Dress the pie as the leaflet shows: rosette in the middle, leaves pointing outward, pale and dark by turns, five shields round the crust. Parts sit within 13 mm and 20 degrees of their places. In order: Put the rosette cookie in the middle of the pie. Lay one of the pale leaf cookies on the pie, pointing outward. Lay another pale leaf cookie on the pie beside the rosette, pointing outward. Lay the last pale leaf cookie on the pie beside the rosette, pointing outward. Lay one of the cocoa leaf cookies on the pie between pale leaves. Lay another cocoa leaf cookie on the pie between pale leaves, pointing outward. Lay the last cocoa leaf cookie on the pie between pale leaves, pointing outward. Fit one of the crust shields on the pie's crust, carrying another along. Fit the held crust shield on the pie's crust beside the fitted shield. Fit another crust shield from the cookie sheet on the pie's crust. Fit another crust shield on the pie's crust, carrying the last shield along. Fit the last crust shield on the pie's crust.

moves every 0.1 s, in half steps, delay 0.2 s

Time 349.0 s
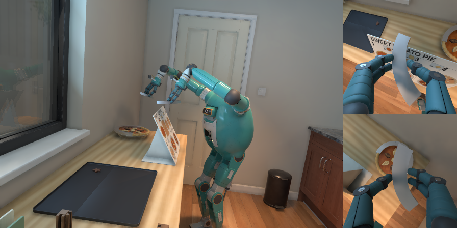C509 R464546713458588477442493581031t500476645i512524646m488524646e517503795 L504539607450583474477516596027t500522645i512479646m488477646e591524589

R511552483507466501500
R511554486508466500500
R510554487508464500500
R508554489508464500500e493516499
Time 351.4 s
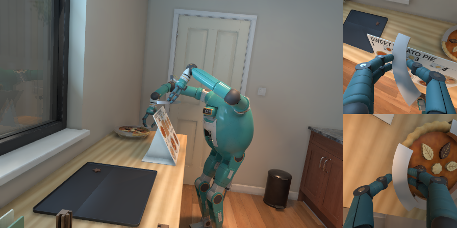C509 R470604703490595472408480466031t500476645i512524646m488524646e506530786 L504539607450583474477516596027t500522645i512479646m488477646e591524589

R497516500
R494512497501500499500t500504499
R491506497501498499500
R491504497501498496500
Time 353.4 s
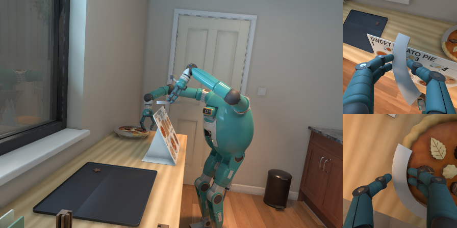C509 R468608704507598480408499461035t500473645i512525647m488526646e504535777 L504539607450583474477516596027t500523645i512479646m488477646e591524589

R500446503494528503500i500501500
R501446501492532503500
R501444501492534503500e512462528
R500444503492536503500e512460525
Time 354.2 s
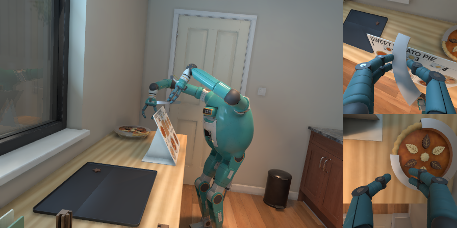C509 R468585704492595470400493504038t500472645i512527647m488527646e508522787 L504539607450583474477516596027t500523645i512479646m488477646e591524589

R500444506492536503500
R499444504492534503500
R497446506492534503500
R497446506492536503500
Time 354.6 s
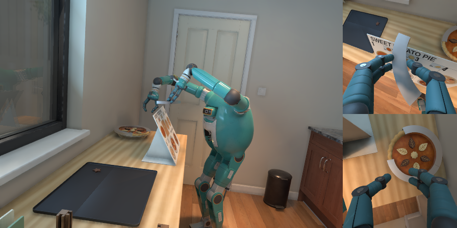C509 R468573705481593468405491531038t500472645i512527647m488527646e511516791 L504539607450583474477516596027t500523645i512479646m488477646e591524589

R497446509493536504500e516468507
R497444509493534504500e517468508
R496446510492534503500e514472505
R493450513492536503500
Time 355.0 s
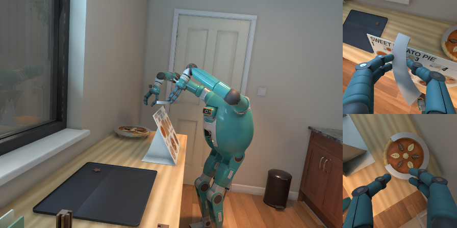C509 R467560707469590469417491556038t500472645i512527647m488527646e514509794 L504539607450583474477516596027t500523645i512479646m488477646e591524589

R492448514492536503500
R490446516492534506500
R486454523493534504500
R483460531492536503500
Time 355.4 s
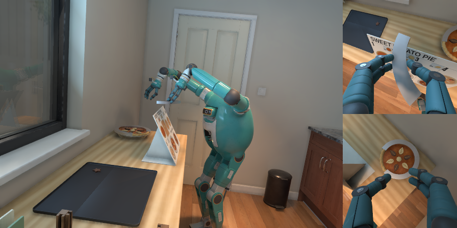C509 R465548710459587472436494576038t500472645i512527647m488527646e517504795 L504539607450583474477516596027t500523645i512479646m488477646e591524589

R478470537492536503500
R477482539493532504500
R486494526497520503500
hold
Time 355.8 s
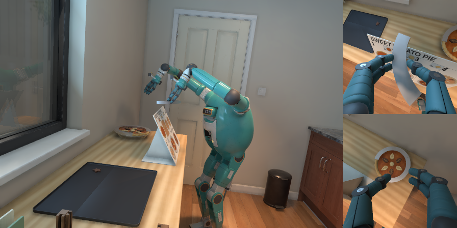C509 R461540717450584479458498591038t500472645i512527647m488527646e519501797 L504539607450583474477516596027t500523645i512479646m488477646e591524589

R500500500500500500500
hold
hold
B498497495
B495492488
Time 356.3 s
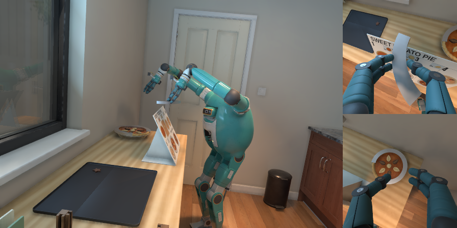C509 R460540719449584482464498593038t500472645i512527647m488527646e520501798 L504539607450583474477516596027t500523645i512479646m488477646e591524589

B491486479
B488480470
B485475463
B482472457
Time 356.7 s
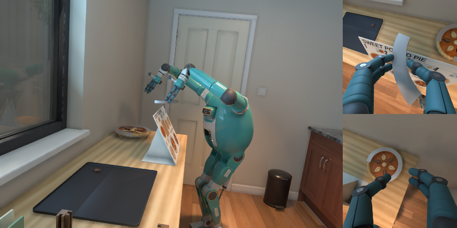C509 R461540731448584484468498595038t500472645i512527647m488527646e524501805 L500539617449583477482516597027t500523645i512479646m488477646e587524593

B480470453
B478468450
B477466448
B477466447
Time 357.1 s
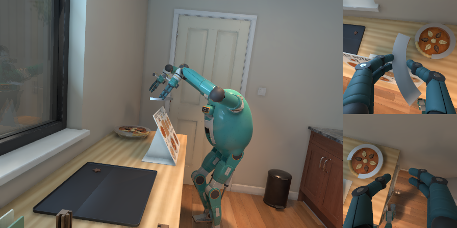C509 R467540767446584491481498598038t500472645i512527647m488527646e539501830 L491539649446583484495516599027t500523645i512479646m488477646e575524612

B478467448
B480469451
B482472456
B484475462
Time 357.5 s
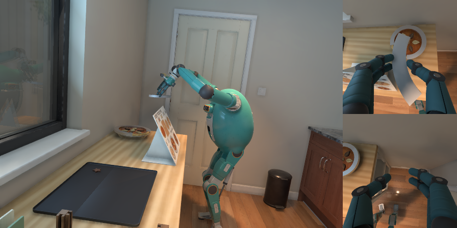C509 R482540809445584500497498600038t500472645i512527647m488527646e562501859 L486539688445583492511516598027t500523645i512479646m488477646e562524638

B487479468
B490484476
B493490484
B497496493
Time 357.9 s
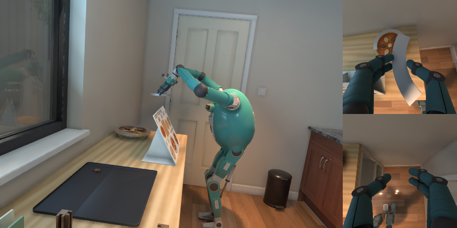C509 R496540835446584506508498600038t500472645i512527647m488527646e583501877 L486539715444583499522516596027t500523645i512479646m488477646e556524658

hold
hold
hold
hold
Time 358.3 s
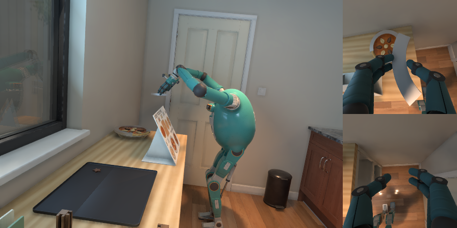C509 R498540839446584507510498599038t500472645i512527647m488527646e588501882 L486539719444583500524516596027t500523645i512479646m488477646e555524663

hold
hold
hold
L479504473502490501500
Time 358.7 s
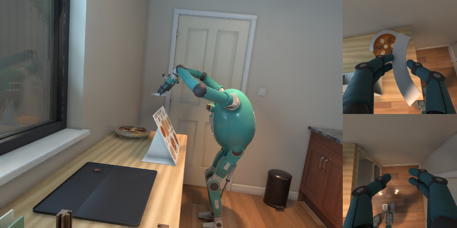C509 R498540839446584507510498599038t500472645i512527647m488527646e588501881 L486539719444583500524516596027t500523645i512479646m488477646e555524663

L459510444504480501500
L448520430503476503500
L447528427503476503500
L449538428505474504500
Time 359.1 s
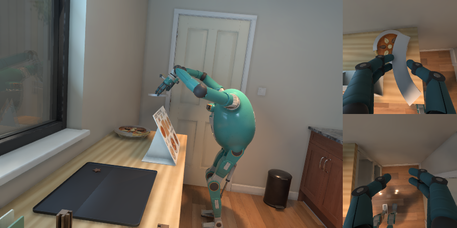C509 R498540839446584507510498599038t500472645i512527647m488527646e588501881 L482540713444583497516515598027t500523645i512480646m488477646e556525661

L449546432505474504500
L452556437503474503500
L457562443503474503500
L459570448505472504500
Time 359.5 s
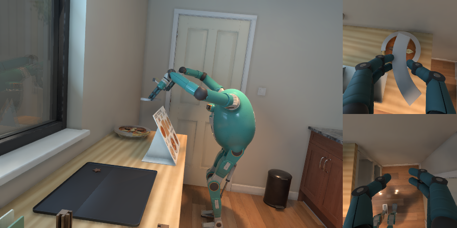C509 R498540839446584507510498599038t500472645i512527647m488527646e588501881 L469550695444582488494511599027t500523645i512480646m488477646e556529659

L464574452505472504500
L469580457503474503500
L473586465503474503500
L477590472503474503500
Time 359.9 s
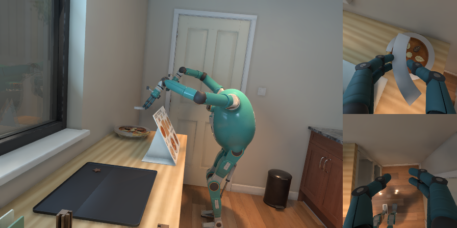C509 R498540839446584507510498599038t500472645i512527647m488527646e588501881 L461566684446581479474507596027t500523645i512480646m488477646e555536659

L482592478505474504500
L486594483505474504500
L491592489503474503500
L495580494503478503500
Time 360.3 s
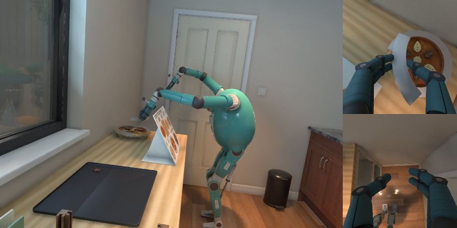C509 R498540839446584507510498599038t500472645i512527647m488527646e588501881 L456586677449581471455504589027t500523645i512480646m488477646e553544662

L498562499503484503500
L500534500502490501500
hold
hold
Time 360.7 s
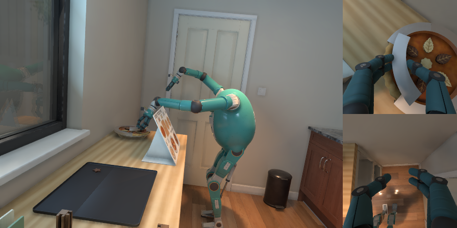C509 R498540839446584507510498599038t500472645i512527647m488527646e588501881 L455602676452581465442501582027t500523645i512480646m488477646e552553666

L500500500
L502500499
L514500489499500502500
L525500478499500504500
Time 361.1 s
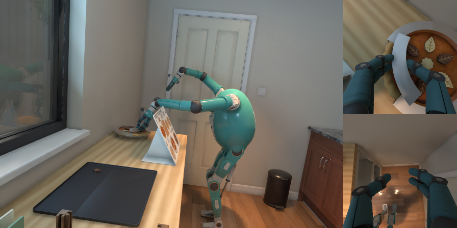C509 R498540839446584507510498599038t500472645i512527647m488527646e588501881 L455602676453581465441501581027t500523645i512480646m488477646e551553666

L533502472499500504500
L533504472499500504500
L525508480
L514512488
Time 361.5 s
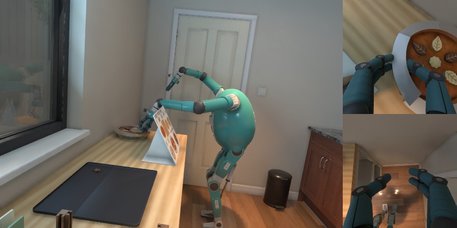C509 R498540839446584507510498599038t500472645i512527647m488527646e588501881 L460603672451579464441500581027t500523645i512480646m488477646e556553660

L506516494
L501516498
L497512503
L494506506498500499500
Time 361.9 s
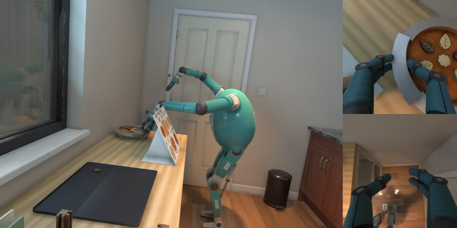C509 R498540839446584507510498599038t500472645i512527647m488527646e588501881 L463606669450579464442500581027t500523645i512480646m488477646e559554655

L494504506495500496500
L494504505494500494500
L494506505490500491500
L498506501487500488500
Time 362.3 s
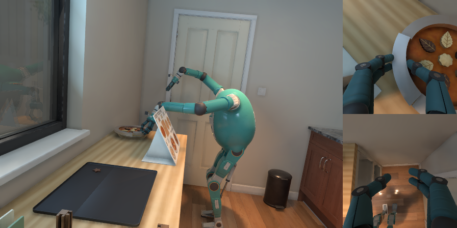C509 R498540839446584507510498599038t500472645i512527647m488527646e588501881 L462607670452579462441503581027t500523645i512480646m488477646e558555657

L499508502487500488500
L500506500491500489500
L499504502494500494500
L500502500
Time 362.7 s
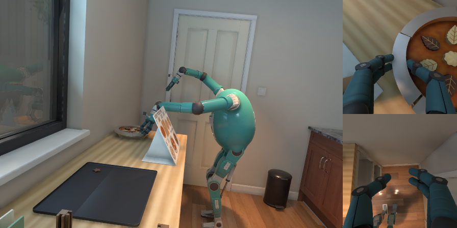C509 R498540839446584507510498599038t500472645i512527647m488527646e588501881 L462609670458579456442515580027t500523645i512480646m488477646e554555663

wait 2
L500502500t500497499i500501500m500503499
Lt500501500i500501500m500501500
Lt500502500i500498500m500498500
L500498500t500503500i500497500m500497500
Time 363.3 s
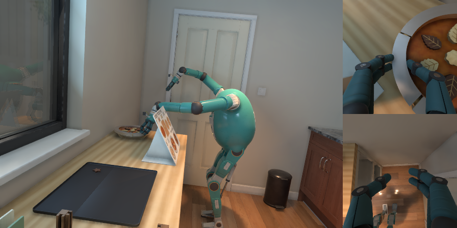C509 R498540839446584507510498599038t500472645i512527647m488527646e588501881 L462609670460579454442517580027t500523645i512479646m488477646e553555665

L500488500t500504500i500495500m500496500
L500476500
L499462502502502501500i500497500m500499500
L501452502501504498500t500501500i500498500
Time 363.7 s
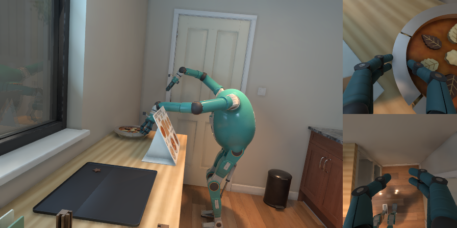C509 R498540839446584507510498599038t500472645i512527647m488527646e588501881 L462609670460579454442517580032t500525645i512478646m488475647e553555664

L503436503501506498500t500501500
L503420509502508499500i500499500
L507410517502510499500
L511408524501512496500
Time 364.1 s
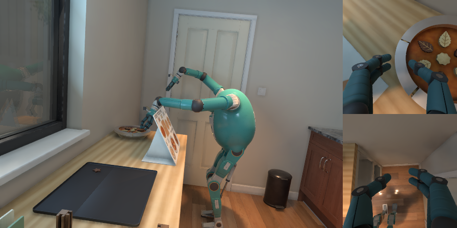C509 R498540839446584507510498599038t500472645i512527647m488527646e588501881 L462597671459580456445517582037t500528645i512474646m488473647e553550663

L517410532501512496500
L521414542502510499500
L526424552502510499500
L531434562501512496500
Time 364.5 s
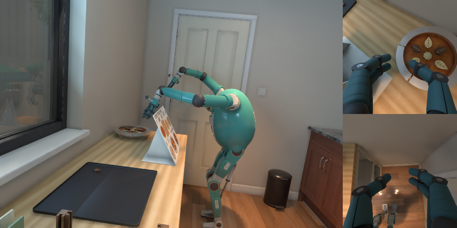C509 R498540839446584507510498599038t500472645i512527647m488527646e588501881 L464580675457581460451517586038t500528645i512473646m488473647e554540661

L535448571501512496500
L536460580503510497500
L540472583503510497500
L541480586501510496500
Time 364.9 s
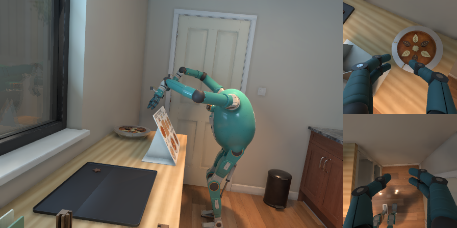C509 R498540839446584507510498599038t500472645i512527647m488527646e588501881 L472563690455582466460516590038t500528645i512473646m488473647e553534663

L538490581501510498500e489480524
L535496571502510499500e492474519
L521500540e497484511
L507502512
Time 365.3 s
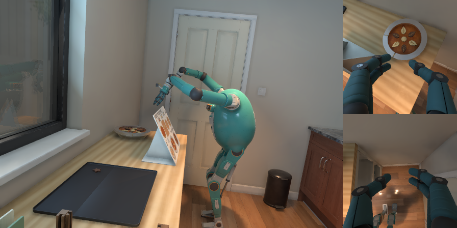C509 R498540839446584507510498599038t500472645i512527647m488527646e588501881 L480558709454583470468515593038t500528645i512473646m488473647e550530668

hold
L499502498501500498500
L498500499
hold
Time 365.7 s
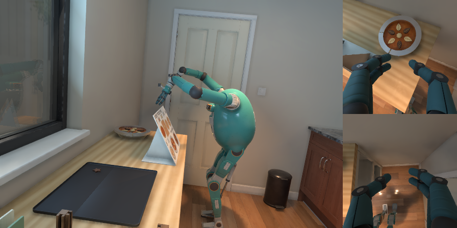C509 R498540839446584507510498599038t500472645i512527647m488527646e588501881 L483558714453584472470515594038t500528645i512473646m488473647e550528670

hold
hold
hold
hold
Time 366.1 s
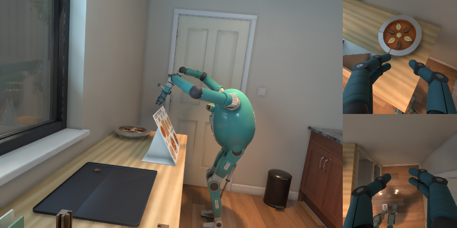C509 R498540839446584507510498599038t500472645i512527647m488527646e588501881 L483558714454584472470515594038t500528645i512473646m488473647e550528670

hold
hold
hold
hold
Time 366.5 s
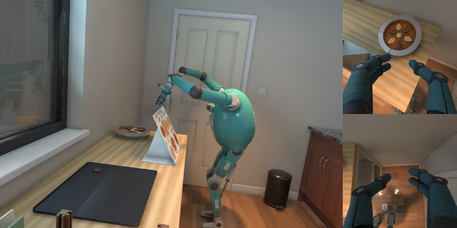C509 R498540839446584507510498599038t500472645i512527647m488527646e588501881 L483558714454584472470515594038t500528645i512473646m488473647e550528670

hold
hold
hold
hold
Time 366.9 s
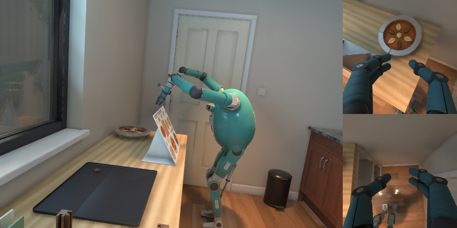C509 R498540839446584507510498599038t500472645i512527647m488527646e588501881 L483558714454584472470515594038t500528645i512473646m488473647e550528670

done
